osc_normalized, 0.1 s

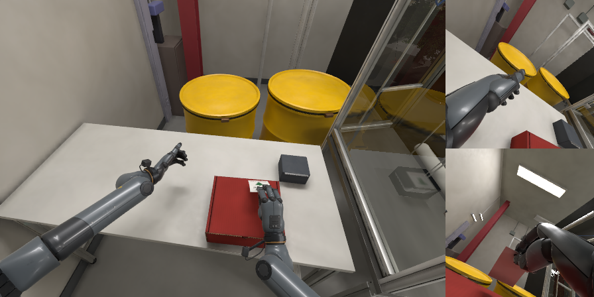R 509 -78 180, 94 19 -30, 31 -3 95, 0, tips 17 42 122, 24 54 124, 6 55 124, -13 47 120. L 604 200 179, 30 -91 -30, -92 -36 18, 0, tips 67 -95 79, 27 -81 104, 6 -85 111, -16 -78 105. Base. Head 7 46. Camera 130 10 769, 69 8 -72, 12 -99 0

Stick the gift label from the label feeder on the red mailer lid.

[-0.032, 0.047, -0.018, 0.009, 0.003, -0.006, 0.99, 0.000, 0.000, 0.000, 0.000, 0.000, 0.000, 0.000, 0.000, 0.000, 0.000, 0.000, 0.000, 0.000, 0.000, 0.000, 0.000, 0.000, 0.000, 1.00, 0.000, 0.000, 0.000, 0.000, 0.000, 0.000, 0.000, 0.000, 0.000, 0.000, 0.000, 0.000, 0.000, 0.000, 0.000, 0.000, 0.000]
